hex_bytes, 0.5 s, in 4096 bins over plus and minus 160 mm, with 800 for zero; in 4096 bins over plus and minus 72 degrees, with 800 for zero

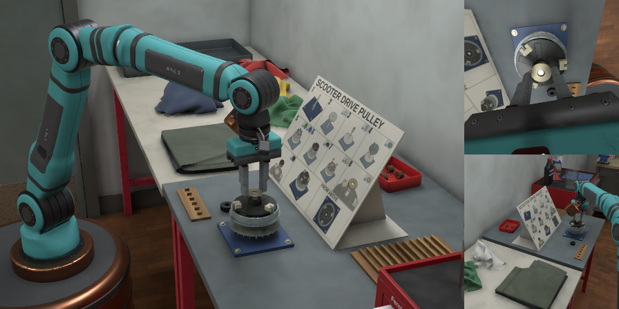R 42 660 1257, 0 100 0, -91 0 -42, 35. Base. Camera 786, 0 42 91, 100 1 0

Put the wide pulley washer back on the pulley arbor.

808805899800800800FFD800800800
